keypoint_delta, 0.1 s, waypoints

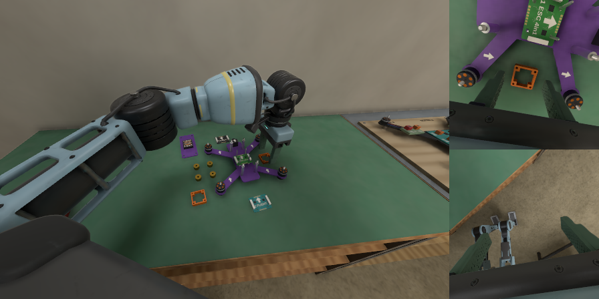R 394 174 20, 0 100 0, 95 0 -33, 110. L 140 349 351, 0 100 -1, -29 1 96, 60. Base. Head 19 44. Camera 380, 0 69 72, 100 0 0

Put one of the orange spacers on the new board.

R500500500 L500508500502499493498499507 B500500500 E497500
